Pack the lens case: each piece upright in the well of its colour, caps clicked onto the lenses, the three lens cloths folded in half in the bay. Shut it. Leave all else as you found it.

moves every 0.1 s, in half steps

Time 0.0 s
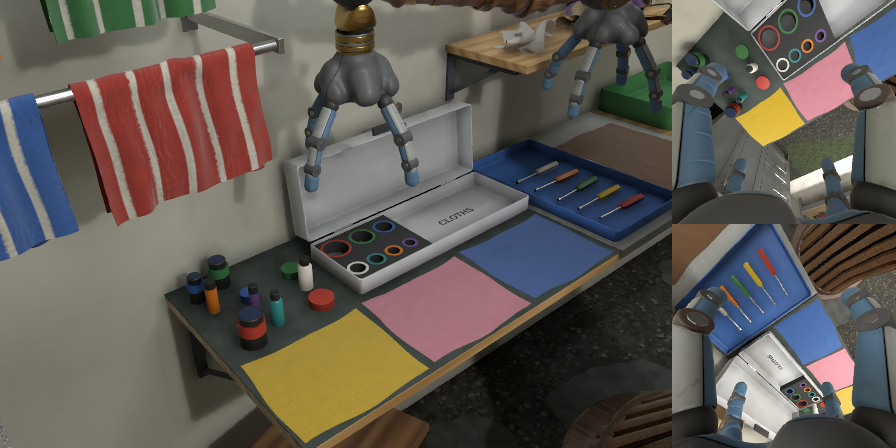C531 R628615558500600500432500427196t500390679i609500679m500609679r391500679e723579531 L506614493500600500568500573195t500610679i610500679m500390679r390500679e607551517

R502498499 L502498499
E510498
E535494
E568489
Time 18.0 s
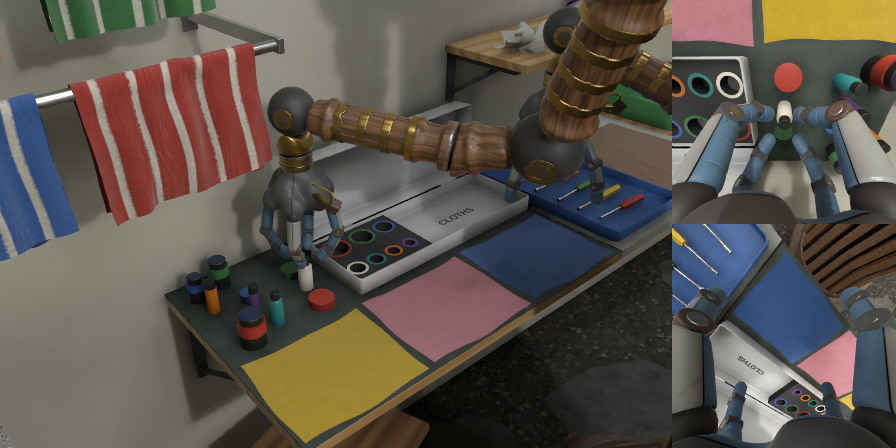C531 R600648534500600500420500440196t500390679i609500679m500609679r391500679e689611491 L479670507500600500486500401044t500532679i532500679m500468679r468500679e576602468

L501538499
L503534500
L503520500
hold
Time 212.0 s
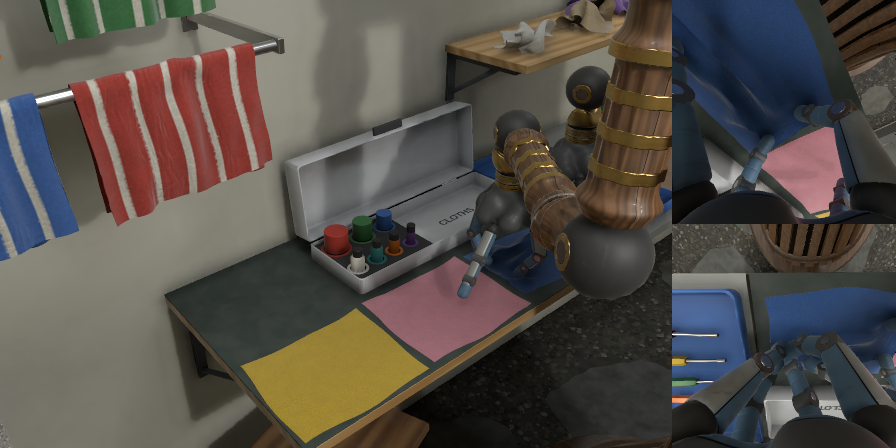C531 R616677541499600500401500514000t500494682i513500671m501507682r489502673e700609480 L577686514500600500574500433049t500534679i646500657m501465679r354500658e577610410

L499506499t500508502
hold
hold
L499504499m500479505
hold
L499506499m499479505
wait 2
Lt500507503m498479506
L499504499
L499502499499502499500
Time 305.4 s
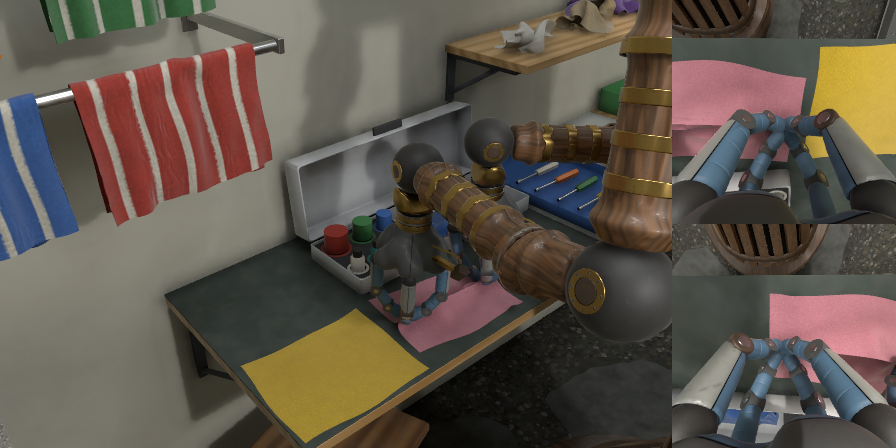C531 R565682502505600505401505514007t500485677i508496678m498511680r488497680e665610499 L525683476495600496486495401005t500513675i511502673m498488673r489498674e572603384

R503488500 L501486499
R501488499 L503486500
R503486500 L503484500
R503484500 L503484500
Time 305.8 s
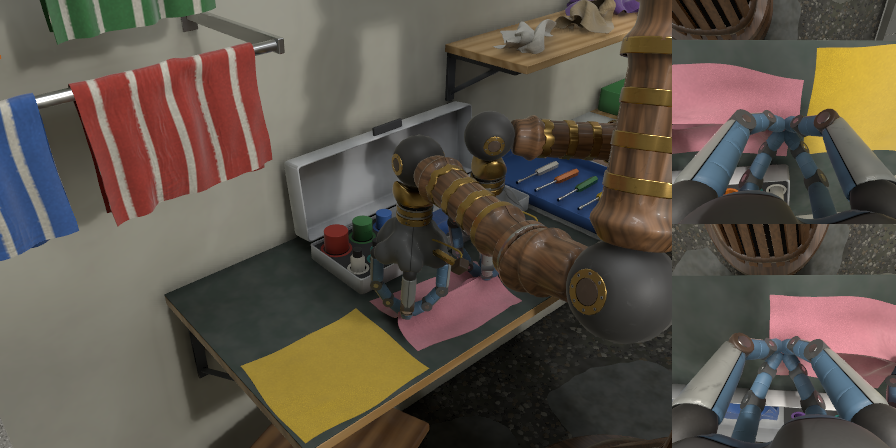C531 R565679501505600505401505514007t500485677i508496678m498511680r488497680e665610499 L525680476495600496486496401005t500513675i511502673m498488673r489498674e572603384

R503484500 L501484499
R501486499 L501484499
R501492499 L503490500
R503496500 L503496500
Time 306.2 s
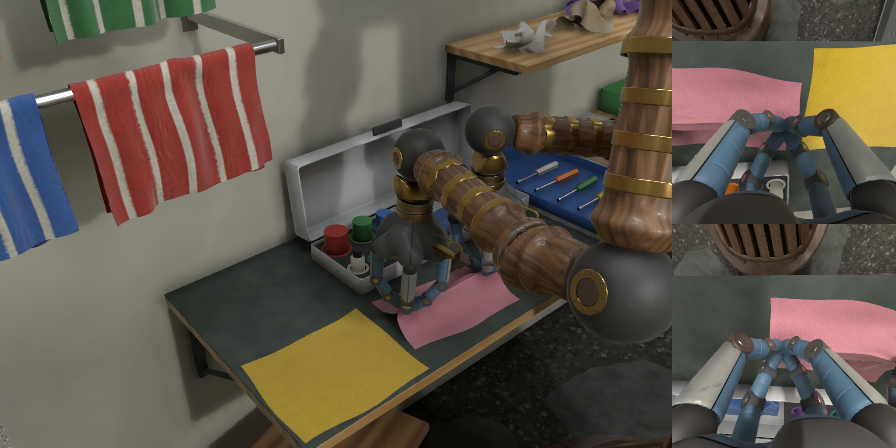C531 R565677501505600505401505514007t500485677i508496678m498511680r488497680e665610499 L525677476495600496486495401005t500513675i511502673m498488673r489498674e572603383

R503498500
hold
hold
R500488500 L501488501
R499478501 L500478500
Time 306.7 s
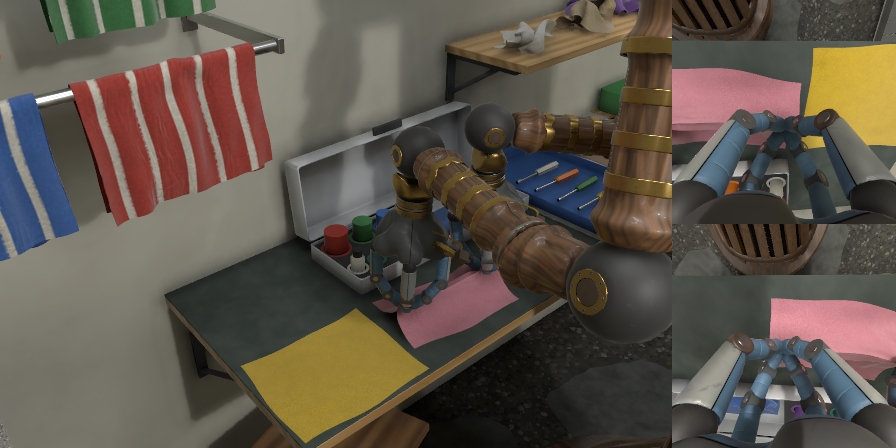C531 R564675502505600505401505514007t500485677i508496678m498511680r488497680e665610499 L525676476495600496486495401005t500513675i511502673m498488673r489498674e572603384

R497474503500502500500 L500474500
R498474504 L500474500501500499500
R498472504 L500474500
R498472504 L501472501501500499500
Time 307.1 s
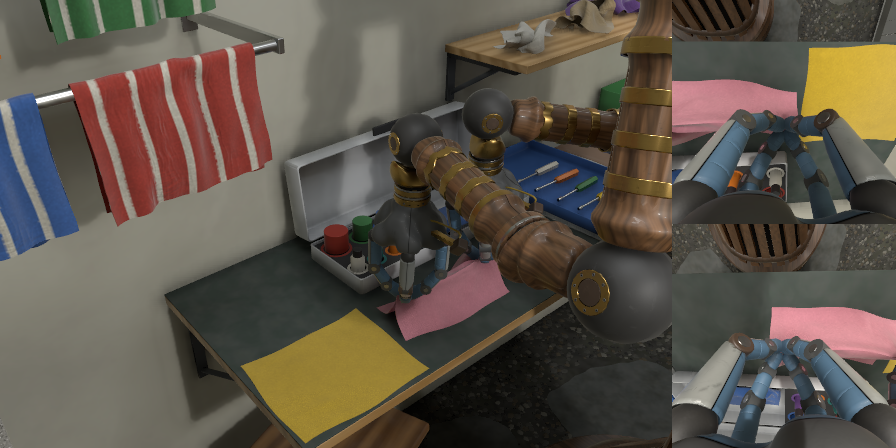C531 R563669502505600505401505515007t500485677i508496678m498511680r488497680e663609500 L525670476495600497486496401005t500513675i511502673m498488673r489498674e572603384

R500468511504500502500 L503468506504500499500
R502464517507500504500 L505464509507500499500
R509466522508500503500 L512464516510500499500e499496493
R519472529508500503500 L522470523511500500500
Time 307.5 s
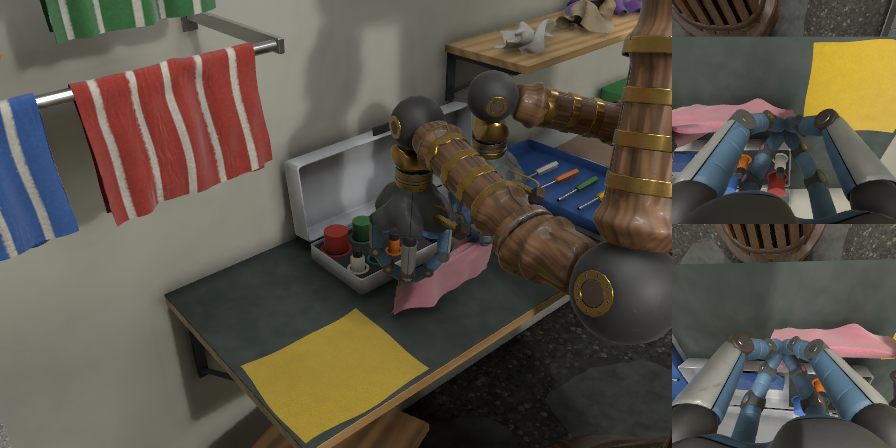C531 R563663506503600509401502515007t500485677i508496678m498511680r488497680e664610500 L526664478496600502486502401005t500513675i511502673m498488673r489498674e572603383

R534480539511498503500 L536480535510500502500
R549488547510500502500 L551488546508500503500
R558494550510500502500 L559492552508500503500
R558494550510500502500 L558492553508500503500
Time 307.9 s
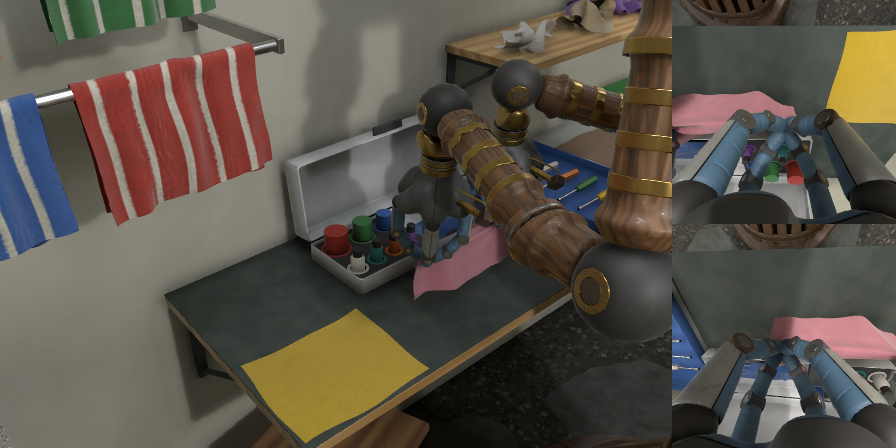C531 R574660518501599516401498514007t500485677i508496678m498511680r488497680e674611497 L537661489494599510486509401005t500513675i511502673m498488673r489498674e573603384

R556494549511500500500 L556492551508500503500
R555492550511500500500 L555492550508500503500
R555492550511500500500 L555492550508500503500e498508521
R555492550511500500500 L556492551508500503500e496508525
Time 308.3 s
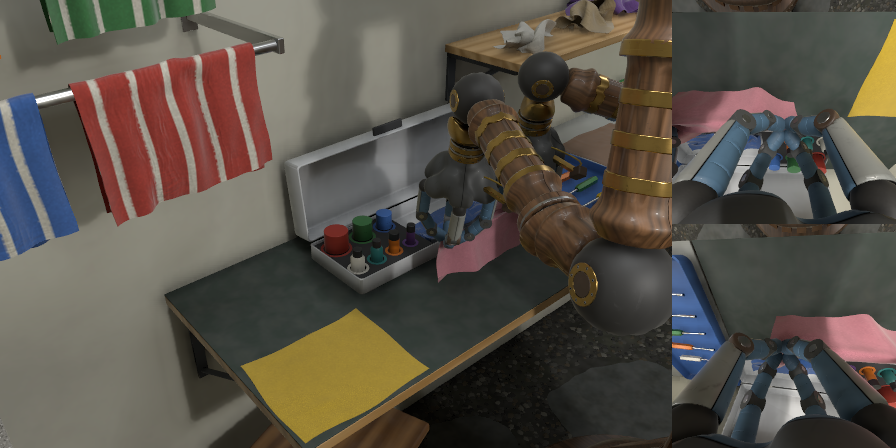C531 R586658529500597524401497514007t500485677i508496678m498511680r488497680e684611492 L548659501491598516486514402005t500513675i511502673m498488673r489498674e574605389

R551492551511500503500 L553492551508502503500
R549492553511500503500 L548490551508502503500
R541492552511500500500 L541488552510500502500
R534488554513500502500 L534488554511500503500
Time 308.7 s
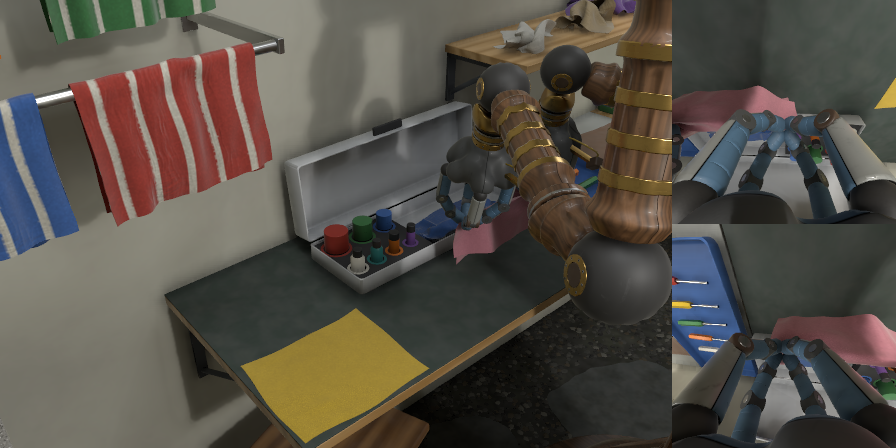C531 R595656541498595531401494513007t500485677i508496678m498511680r488497680e693611488 L558657513489597522485520403005t500513675i511502673m498488673r489498674e575607395

R531488553513500502500 L532488555511500503500
R529488549513500502500 L529488549511500503500
R520494530 L520492530
R507496507
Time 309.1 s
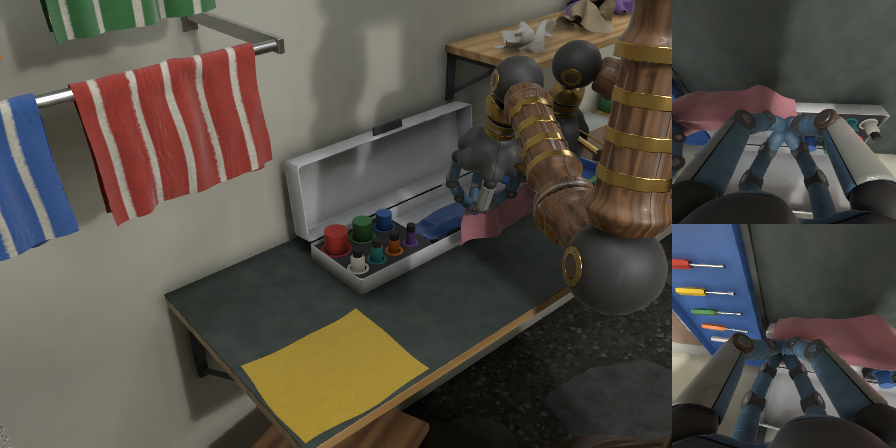C531 R600654550497593537401492512007t500485677i508496678m498511680r488497680e697610486 L563655523487595527485525405005t500513675i511502673m498488673r489498674e577608401

L501498499501500501500
hold
hold
hold
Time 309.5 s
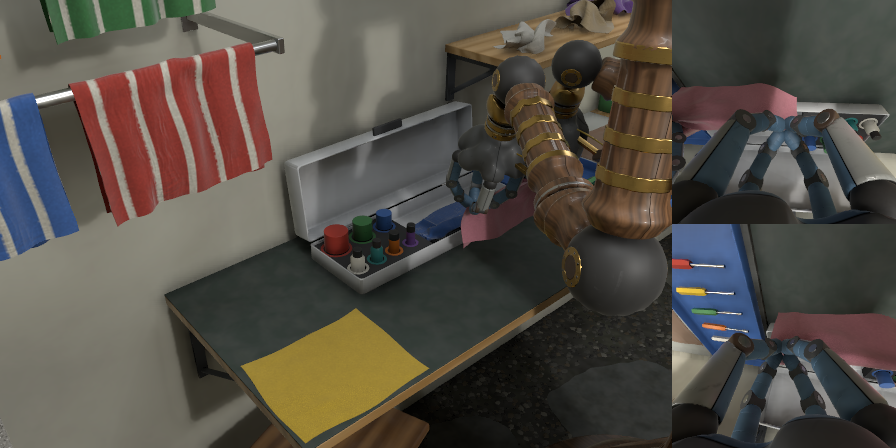C531 R600654550497593537401492513007t500485677i508496678m498511680r488497680e697610486 L562655522487595528485526405005t500513675i511502673m498488673r489498674e577608401

hold
L500500497
hold
R500498497
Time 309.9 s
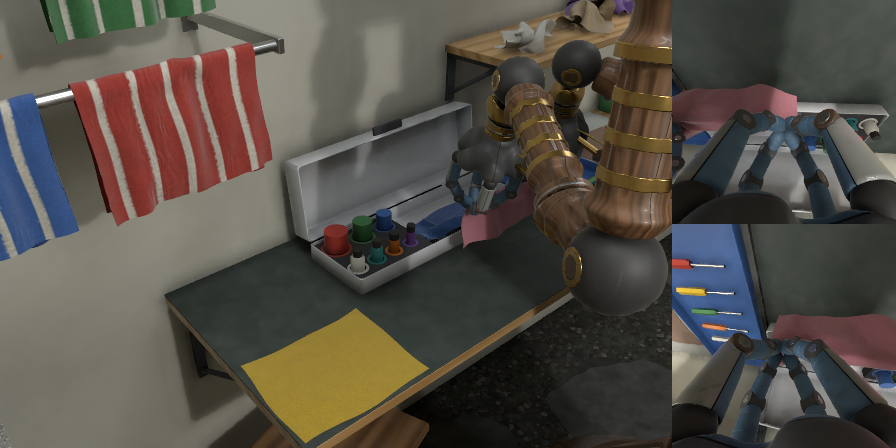C531 R600654550497593537401492513007t500485677i508496678m498511680r488497680e697610486 L562655522487595528485526405005t500513675i511502673m498488673r489498674e576608401

hold
hold
hold
hold
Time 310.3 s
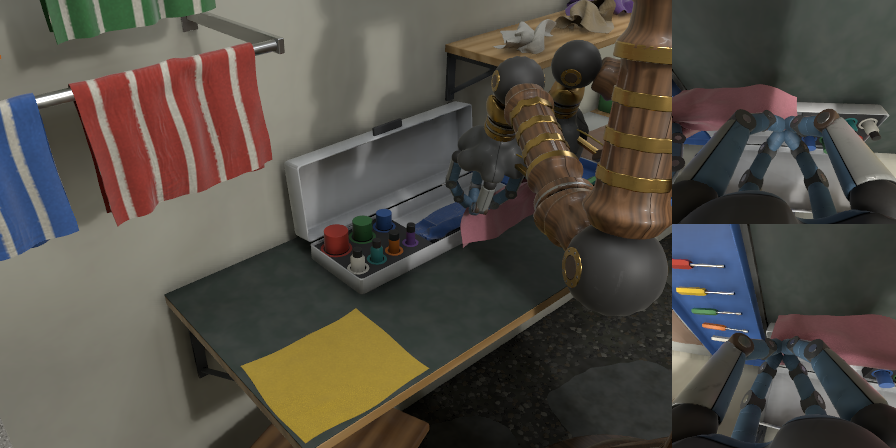C531 R600654550497593537401492513007t500485677i508496678m498511680r488497680e697610486 L562655522487595528485526405005t500513675i511502673m498488673r489498674e576608401

hold
hold
hold
hold
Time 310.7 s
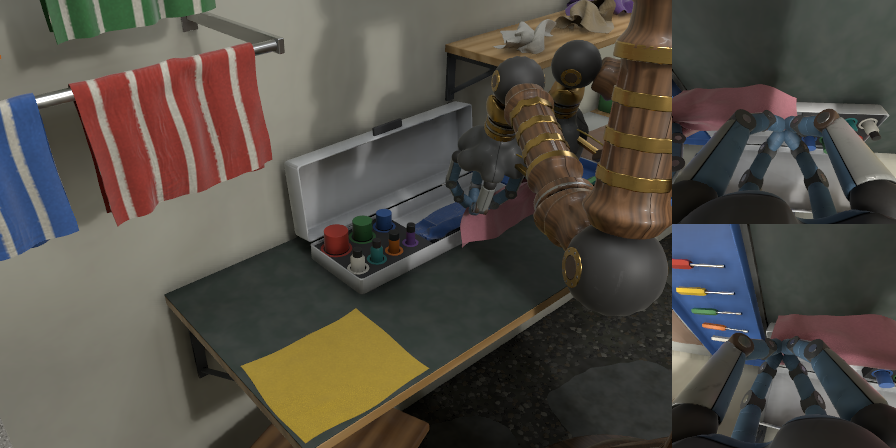C531 R600654550497593537401492513007t500485677i508496678m498511680r488497680e697610486 L562655522487595528485526405005t500513675i511502673m498488673r489498674e576608401

hold
hold
R487492521504500502500 L485490519503500503500
R472484540508500503500 L470482539507500504500
R464480547508500503500 L466480548508500506500
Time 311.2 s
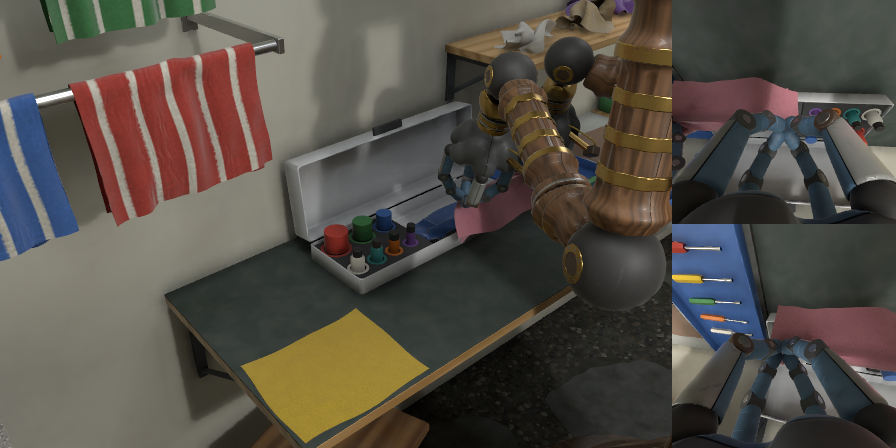C531 R596652554496591540401490512007t500485677i508496678m498511680r488497680e693611488 L559653526485594530484528405005t500513675i511502673m498488673r489498674e578609404

R464484547508500503500 L467482547508500506500
R467492547508500503500 L467490547507500504500
R467498547507498504500 L466498546507500504500
R464500547506498503500 L466500546508500506500
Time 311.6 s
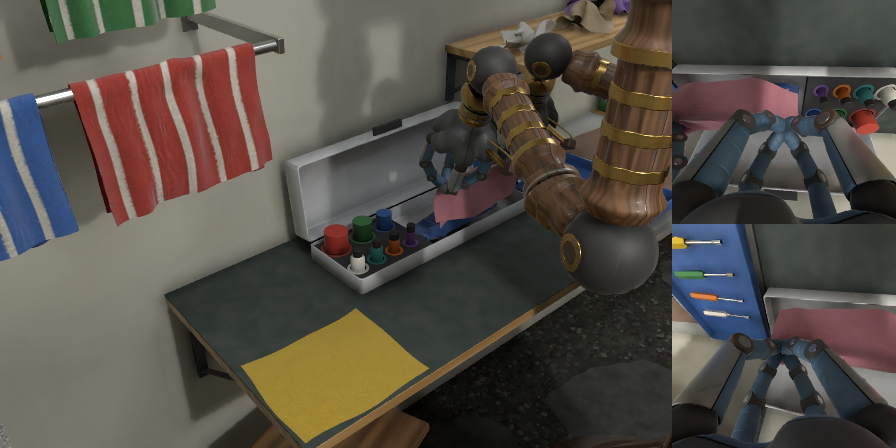C531 R587651567494589545401487511007t500485677i508496678m498511680r488497680e686611493 L550651539482592536483533407005t500513675i511502673m498488673r489498674e580611413

R464502547506500503500 L464500547508500506500
R466502548506500503500 L463502548507498504500
R466502548506500503500 L466502548507498504500
R469504543504500504500 L469504543505500506500
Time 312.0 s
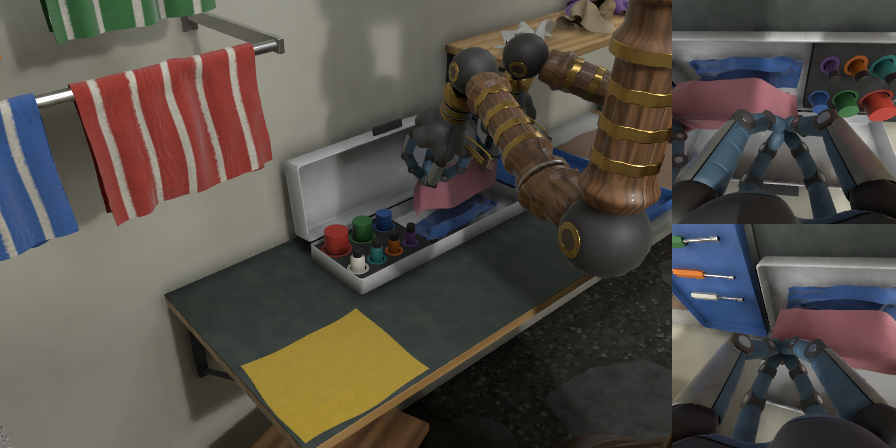C531 R579652578492587549402485511007t500485677i508496678m498511680r488497680e677611499 L541652550479589540482536409005t500513675i511502673m498488673r489498674e582611422

R472506537503498503500 L472506537504500504500
R476510533 L476510533
R478512532501500501500 L478512532
R478512529 L478514529
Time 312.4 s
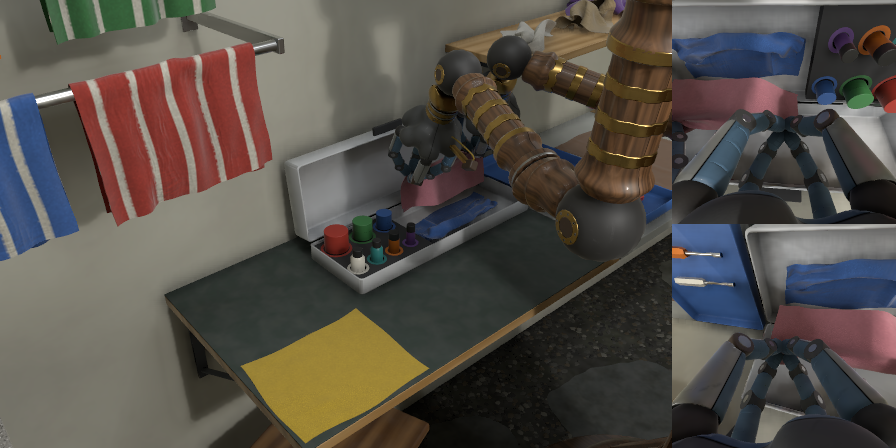C531 R573654586492587549402485510007t500485677i508496678m498511680r488497680e671610503 L536655558478589540482537409005t500513675i511502673m498488673r489498674e584611431

R481514526 L481514526
R485516519 L488516519
R493520510 L493520510
R497520506 L496520507
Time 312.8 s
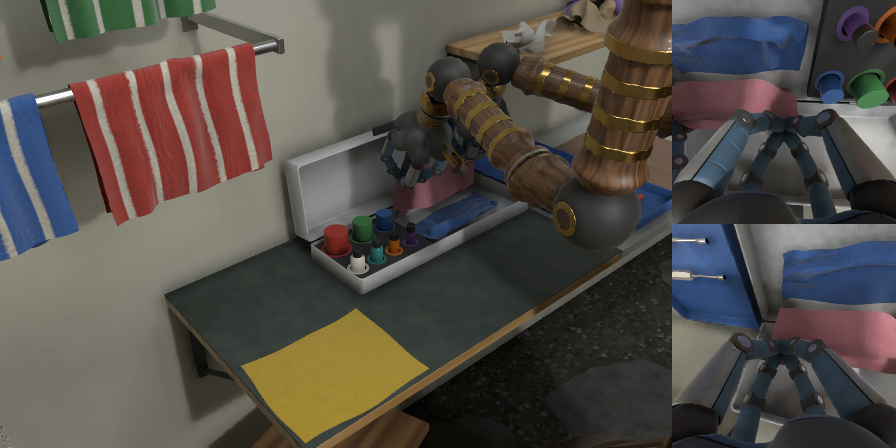C531 R570659590492587549402485510007t500485677i508496678m498511680r488497680e667610506 L532659562477589540482537409005t500513675i511502673m498488673r489498674e584611436

R498518504 L497518503
R499512501 L499512501
hold
hold
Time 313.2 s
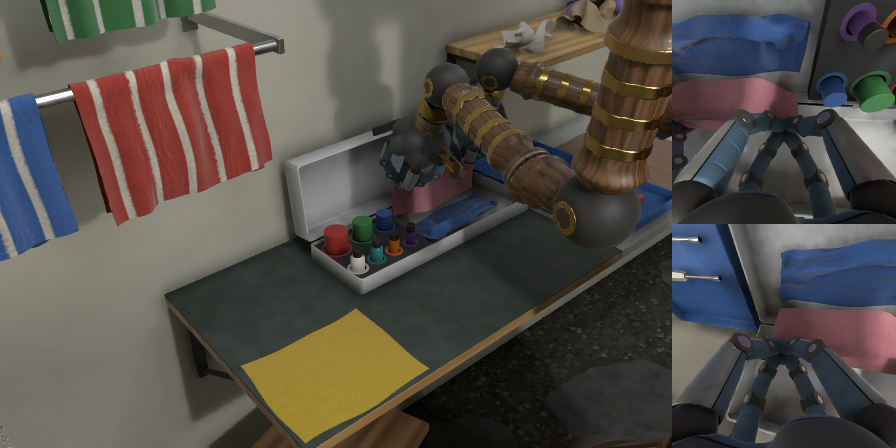C531 R569661590491586549402484510007t500485677i508496678m498511680r488497680e667610506 L532662563477589541482537409005t500513675i511502673m498488673r489498674e584610437

hold
hold
hold
hold
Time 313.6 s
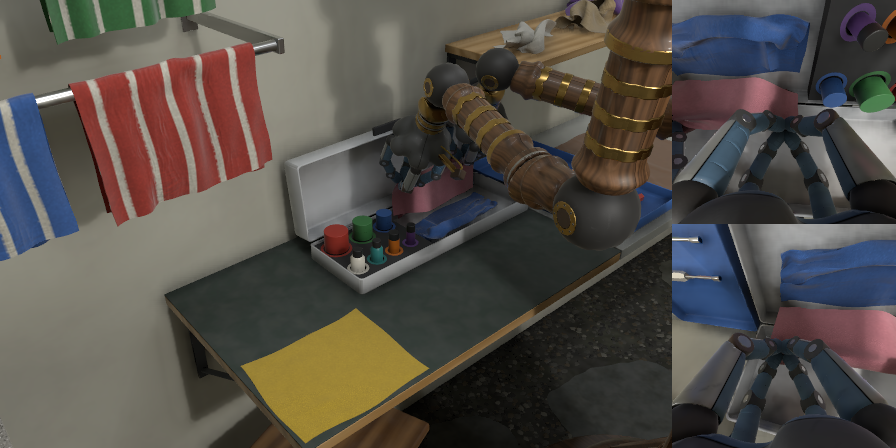C531 R569661590491586549402484510007t500485677i508496678m498511680r488497680e667610506 L532662562477589541482537409005t500513675i511502673m498488673r489498674e584610437

hold
hold
R496506504 L501506499
R494514508 L501514499503500500500
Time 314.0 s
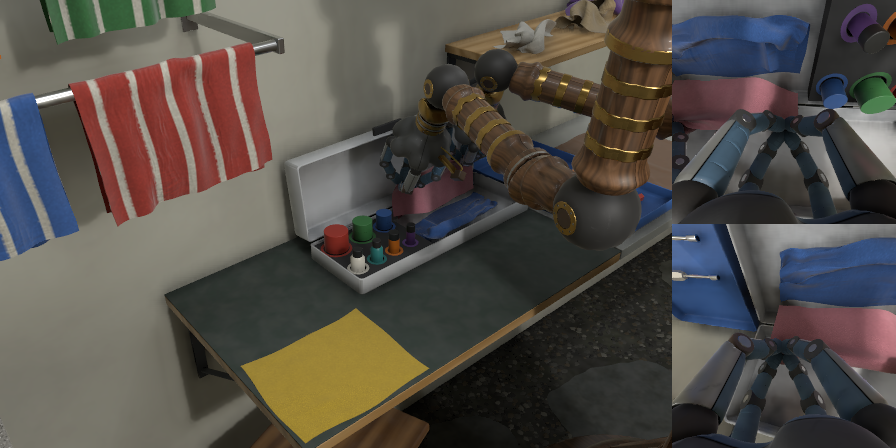C531 R569662591491587549402484510007t500485677i508496678m498511680r488497680e667610506 L532663562477588541482537409005t500513675i511502673m498488673r489498674e584610437

R498516504500498500500 L503516494
R503512494 L507512490
R510508485500500500500 L510506488
R515506481 L512504483
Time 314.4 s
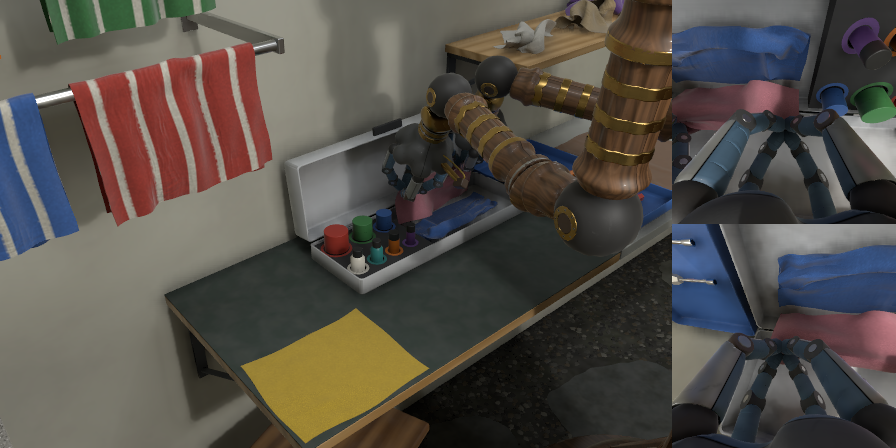C531 R570665590491587549402484510007t500485677i508496678m498511680r488497680e667610506 L533666561477588542482538409005t500513675i511502673m498488673r489498674e584611433

R516508479 L513508482
R516508479 L515510484
R515508481 L513508485
R516508482 L515508484
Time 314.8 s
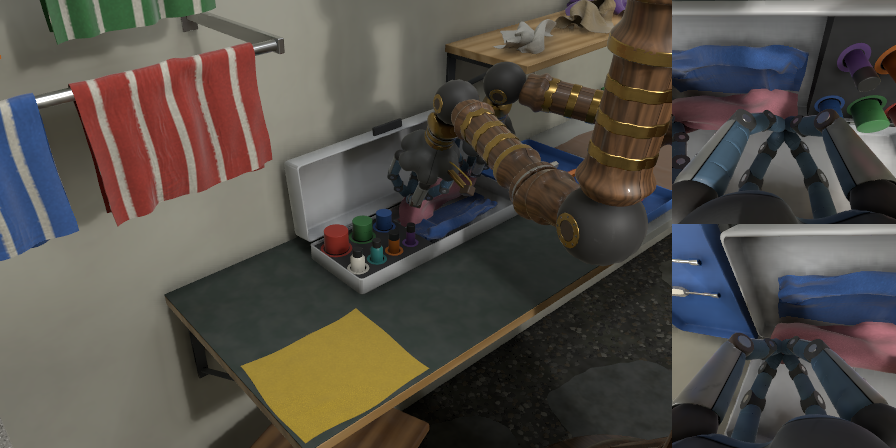C531 R573667586491587549402484510007t500485677i508496678m498511680r488497680e671610503 L536668557477588542482538409005t500513675i511502673m498488673r489498674e583611429

R518510481 L515508484
R515510481 L513508485
R513508482 L513510482
R516510482 L513510482
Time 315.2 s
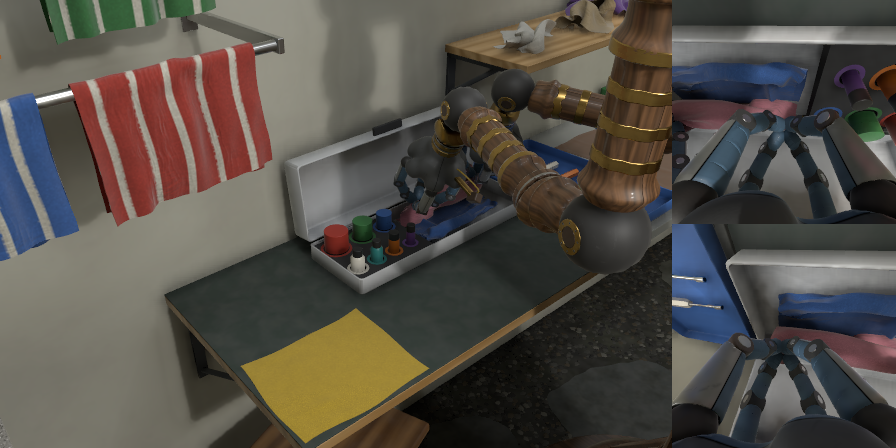C531 R576669582491587549402484510007t500485677i508496678m498511680r488497680e675611500 L539670554477588542482538409005t500513675i511502673m498488673r489498674e583611424

R516510482 L513510482
R515510481 L515510481e488498481
R515510481 L516510482
R515510481 L516510482
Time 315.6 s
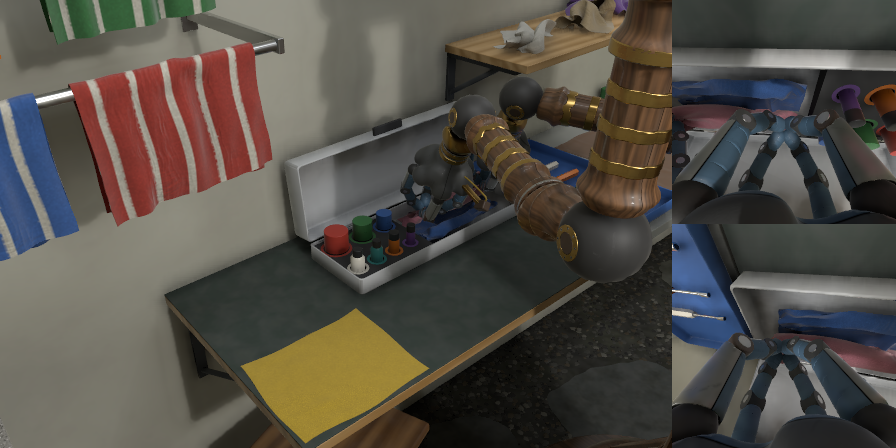C531 R579672578491587549402484510007t500485677i508496678m498511680r488497680e679611498 L542672550477588542482538409005t500513675i511502673m498488673r489498674e581611419

R513508482 L512508481
R513508482 L513506482
R513506482 L513506482
R512504483 L512506483
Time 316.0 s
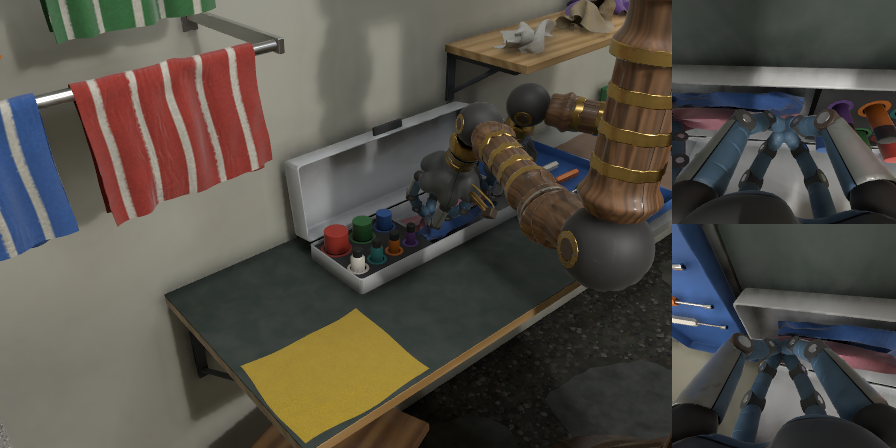C531 R582674574491587549402484510007t500485677i508496678m498511680r488497680e682611495 L545674546477588542482538409005t500513675i511502673m498488673r489498674e580611415

R512504483 L512504483
R512504483 L511504482
R509502489 L508502488
hold
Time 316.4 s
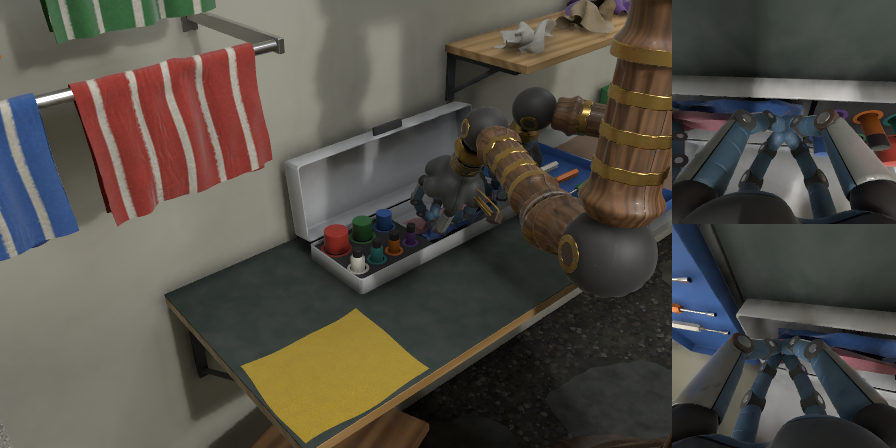C531 R584674571491587549402484510007t500485677i508496678m498511680r488497680e685611493 L546675543477588542482538409005t500513675i511502673m498488673r489498674e579610411

hold
hold
hold
hold
hold
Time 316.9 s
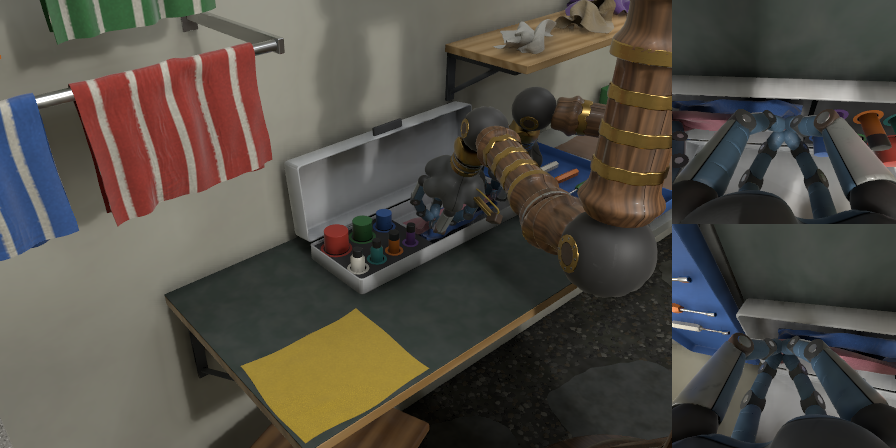C531 R584675571491587549402484510007t500485677i508496678m498511680r488497680e685611493 L546675543477588542482538409005t500513675i511502673m498488673r489498674e579610411

Rt500512493i479504485m502475483r525503483 L501496499t500492495i489498493m502512493r514502491
R501498499t500502498i497504494m502493493r508503492 Lt500502500i501498500m502499500r500502499
Rt500493502i512504500m502509499r492503498 Lt500511503i512498505m502488505r488502504
Rt500491502i515504501m501512499r488503499 Lt500512504i515498506m502486506r485501505
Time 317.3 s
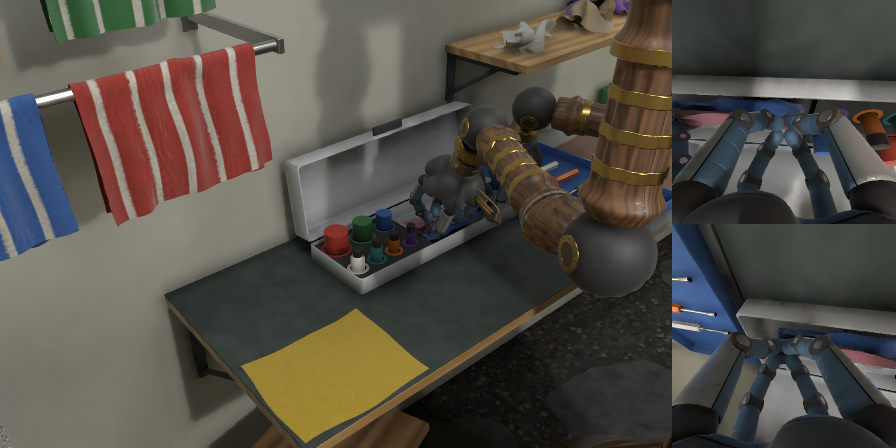C531 R584674571491587549402484510010t500484676i511498676m500513678r488498677e685611493 L547675543477588542482538409011t500516676i514501674m500486674r486500675e579610411

Ri516503502m501513500r486503501 Lt500510503m500487505
Ri509501502m500508501r492501502 Li506500502m500494502r494500502
Ri503500501m500503501 Lt500501500
Ri499500500r500500501
Rm500499500r501500500
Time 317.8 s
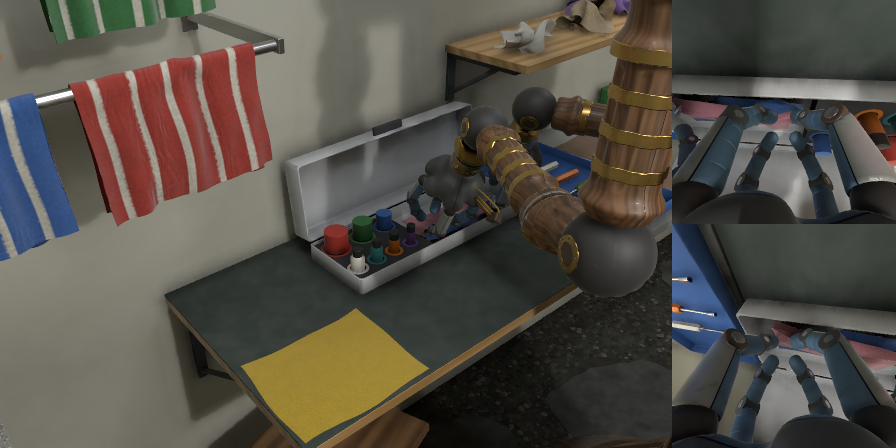C531 R584674571491587549402484510029t500476679i525500679m500525679r475500679e685611493 L547675543477588542482538409032t500526679i526500679m500474679r474500679e579610411

R501496499t500497500i503500500m500503500r498500499 Lt500503500i503500500m500497500r497500500
R501486499t500494500i505500500m500505500r495500499 L501488499t500504500i504500500m500496500r496500500
R501478499t500495500r495500500 L501478499
R499474499499500499500 L500474500497502500500
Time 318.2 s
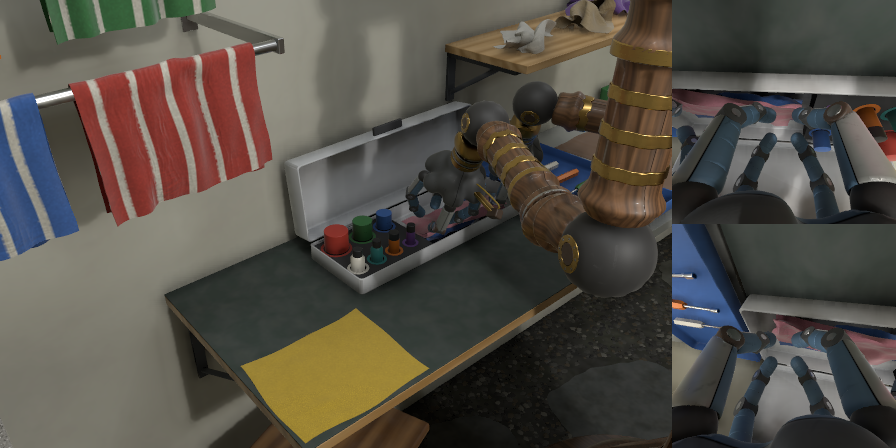C531 R584671571491587549402485510039t500471679i529500679m500529679r471500679e685611493 L547672543478588541481538409039t500530679i529500679m500471679r471500679e579610411

R496472501494500497500 L498472504493502496500
R488470508486502494500 L491468511485500490500
R483470514479502489500 L485466516475500485500
R480468516476502486500 L485464519471500483500
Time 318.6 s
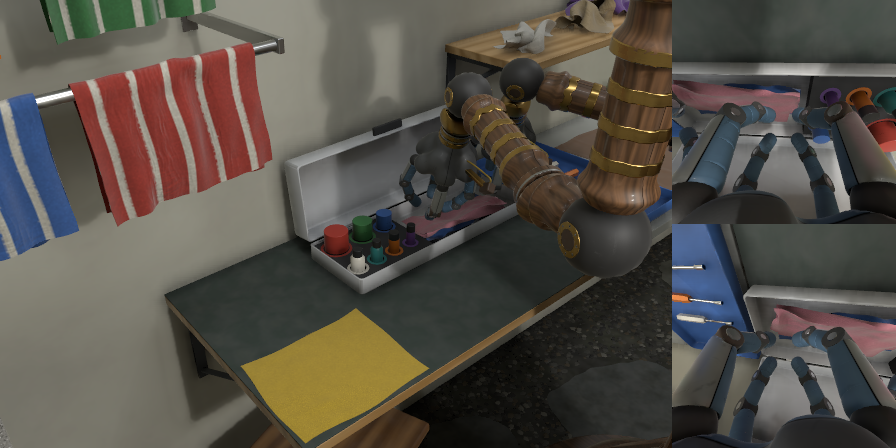C531 R581665573497592539401492512040t500470679i529500679m500529679r471500679e678611498 L544665545486595529484527405040t500530679i530500679m500470679r471500679e582611422

R481468515476502486500 L487466518472500482500
R490478507485502492500 L494478511482500489500
hold
L503496494
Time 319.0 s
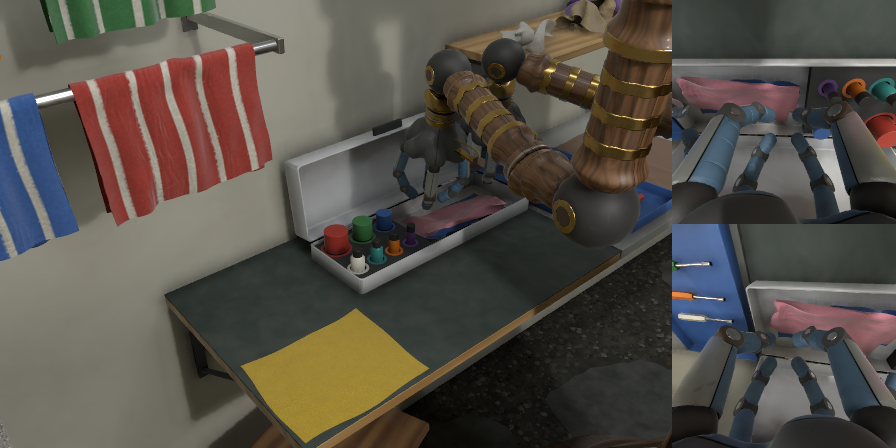C531 R579662574502595531401498513040t500470679i529500679m500529679r471500679e669610504 L543662548492598519485518403040t500530679i530500679m500470679r471500679e585610437

L503496494500500500500
hold
hold
hold
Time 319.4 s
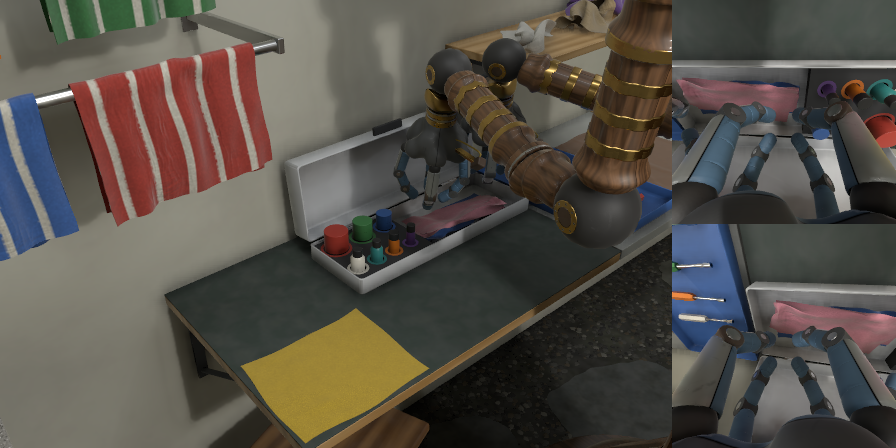C531 R579662574502595531401498513040t500470679i529500679m500529679r471500679e669610504 L543662547492598519485518403040t500530679i530500679m500470679r471500679e585610437

R501498501 L500500500
R500498500 L500500500
hold
hold
hold
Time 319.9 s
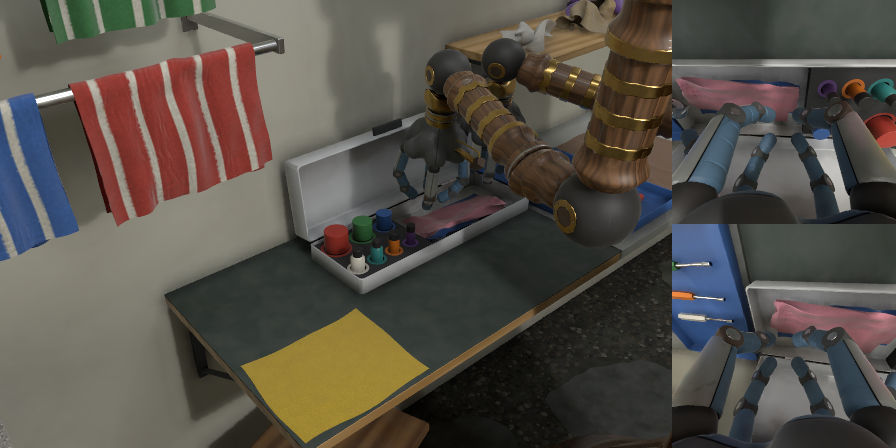C531 R579662574502595531401497513040t500470679i529500679m500529679r471500679e669610505 L543662547492598519485518403040t500530679i530500679m500470679r471500679e585610438

L501514510494500500500t500495500i495500500m500505500r506500500
L501532524489500497500t500489500i489500500m500511500r511500500
L500538530486500497500t500488500i488500500m500512500r512500500
L500538527487500498500t500496499i497500499m500503499r503500499
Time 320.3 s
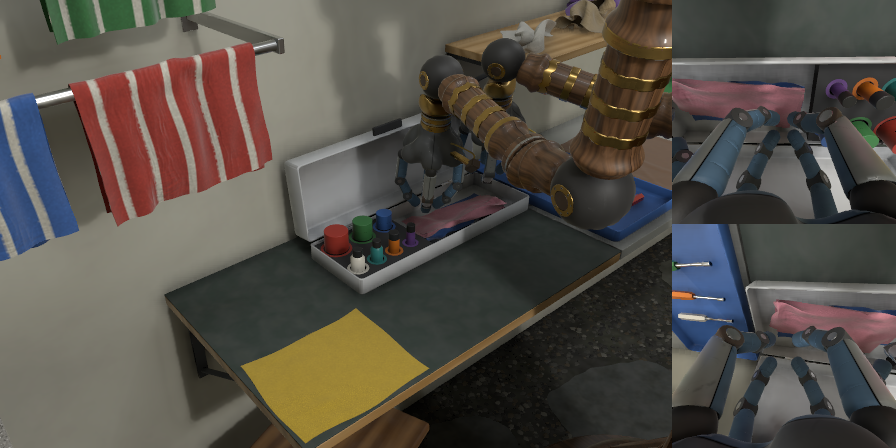C531 R579662574502595531401497513040t500470679i529500679m500529679r471500679e669610505 L543669552495599511485510402020t500519679i520500679m500480679r480500679e586609447

L501534521492500500500t500494497i490500495m500509495r510500495
L502530517494500500500t500498500i497500500m500502500r503500500
L500528511t500497499i495500498m500504498r505500498
L500526508t500492496i488500493m500512494r513500493
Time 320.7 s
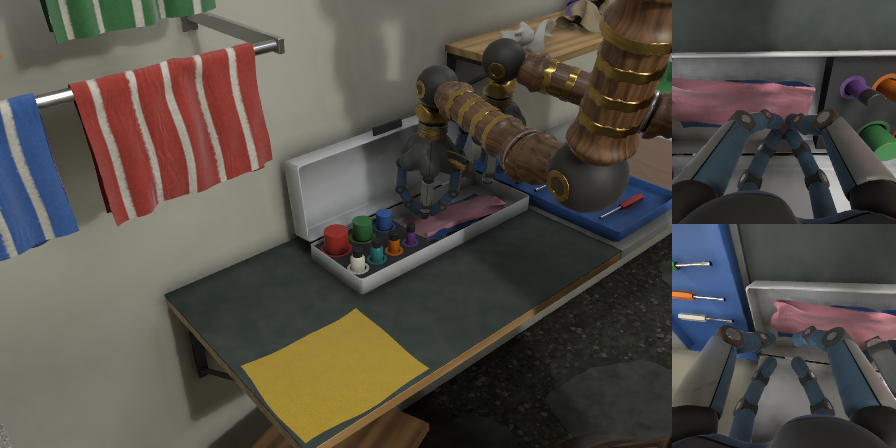C531 R579662574502595531401497513040t500470679i529500679m500529679r471500679e669610505 L543677556495600507485506401012t500516677i515500677m500484677r485500677e587607455

L501522504t500483490i476500484m500524485r524500484
L503518503t500484491i478500486m500523486r522500485
L501514501t500492496i488500494m500513493r512500493
L500512500t500499499i498500499m500503498r503500498
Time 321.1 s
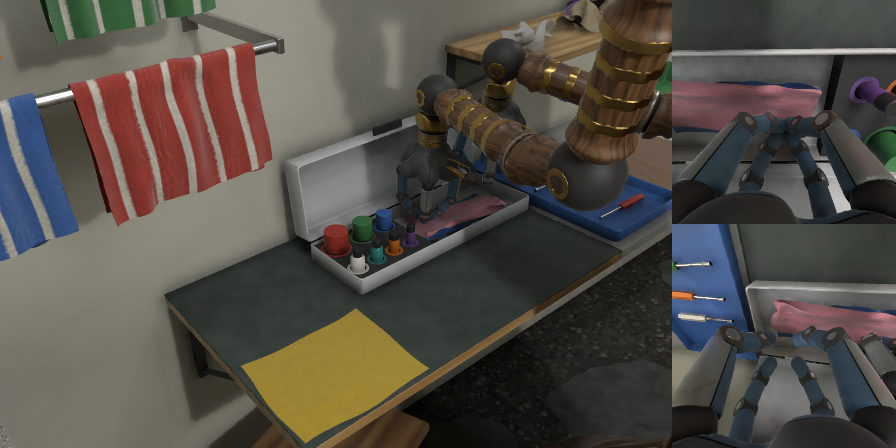C531 R579662574502595531401497513040t500470679i529500679m500529679r471500679e669610505 L543681557495600507485506401003t500512676i510500674m500489674r491500674e587606456

Lt500505503i508500505m501493505r493501505
Lt500504502i506500503m501494503r494500503
Lt500496498i495500497m500505497r505500497
Lt500500502i501500502m499499502r498499502
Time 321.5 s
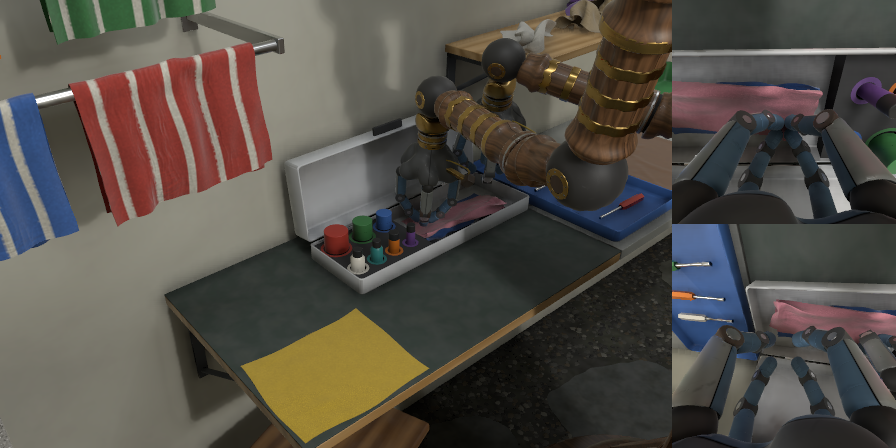C531 R579662574502595531401497513040t500470679i529500679m500529679r471500679e669610505 L543681557495600507485506401010t500515677i514500676m501485677r487501677e587606456

Lt500499500i498500500m499502500r502499500
Lt500495497i492500496m500509496r508500496
L502498496t500499500i500499500m500501500r500501500
Lt500503502i504500502m500497502r496500502
Lt500503502
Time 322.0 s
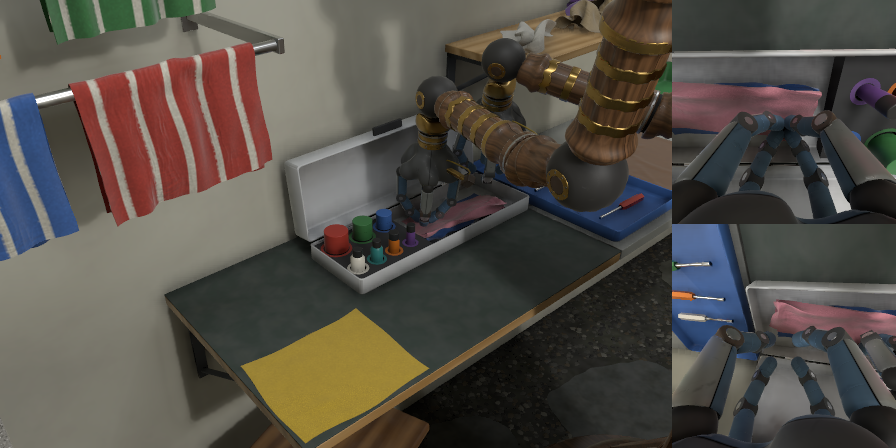C531 R579662574502595531401497513040t500470679i529500679m500529679r471500679e669610505 L543681556495600507485506401008t500514678i513500677m500486678r487500677e587607455

hold
L501498499i501500501
hold
hold
L501500499
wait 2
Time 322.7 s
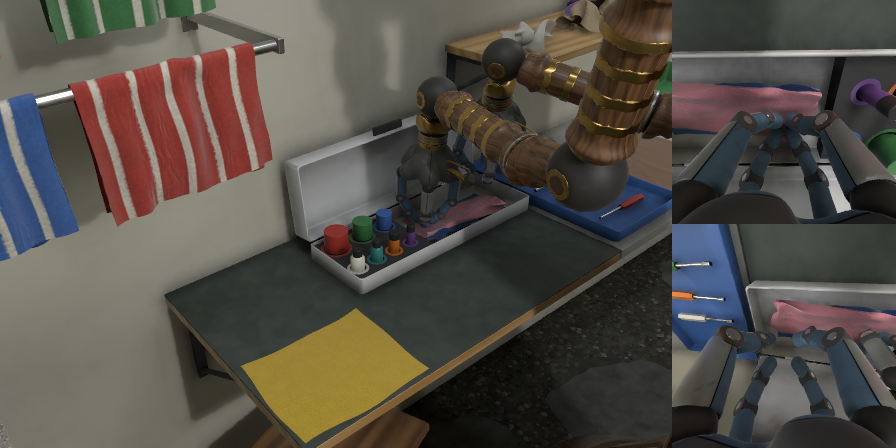C531 R579662574502595531401497513040t500470679i529500679m500529679r471500679e669610505 L543681557495600507485506401011t500516679i516500679m500485679r485500678e587607455

L500500497
hold
L500500500
L500500500
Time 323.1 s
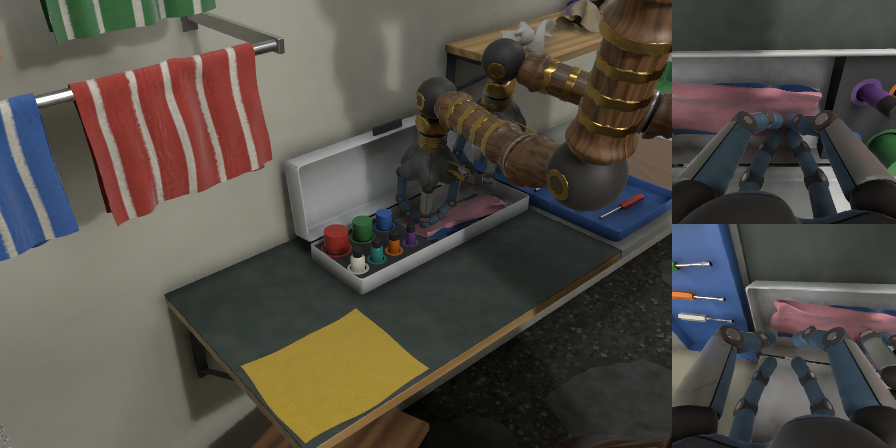C531 R579662574502595531401497513040t500470679i529500679m500529679r471500679e669610505 L543682557495600507485506401012t500516679i516500679m500485679r485500678e587607455

L501500499
hold
L501500499
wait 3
L500500497
hold
L502500496
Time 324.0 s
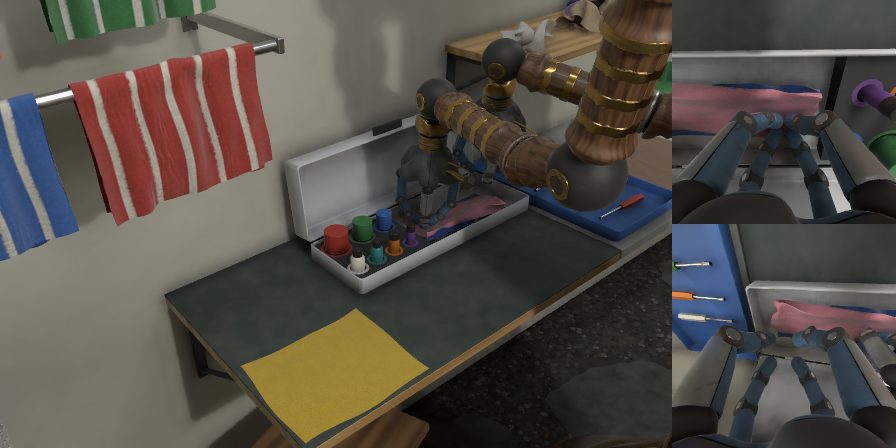C531 R579662574502595531401497513040t500470679i529500679m500529679r471500679e669610505 L543682557495600507485506401012t500516679i516500679m500485679r485500678e587607455

L503500492
L505500490
L503500489
L502500490
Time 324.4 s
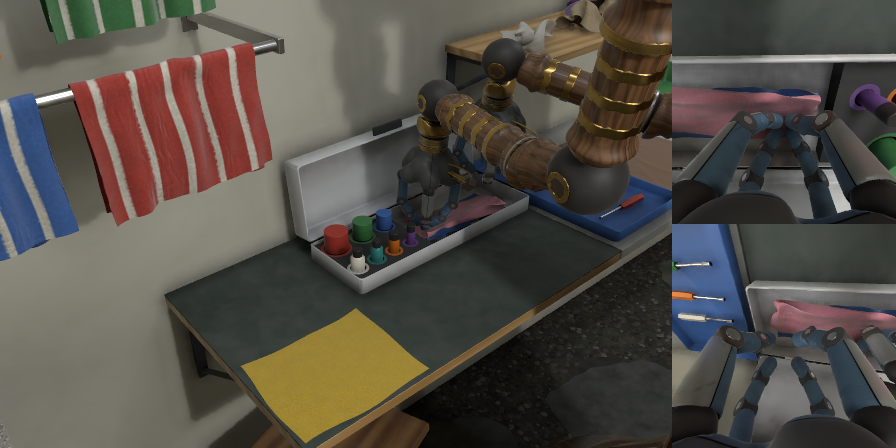C531 R579662574502595531401497513040t500470679i529500679m500529679r471500679e669610505 L543683555495600507485506401011t500516679i516500679m500485679r485500678e587607453

L502502490
L503502492
L503502492
L502502493
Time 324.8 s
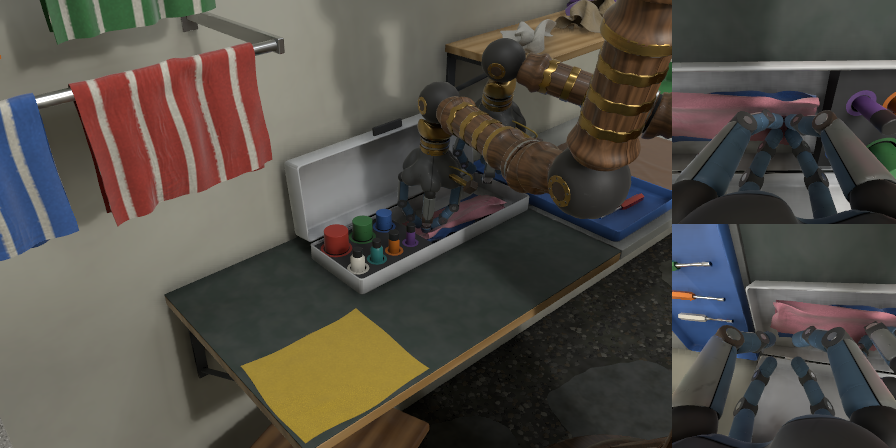C531 R579662574502595531401497513040t500470679i529500679m500529679r471500679e669610505 L544683553495600507485506401011t500515679i516500679m500485679r485500678e587608452

hold
hold
L500490497
L500480497500498500500
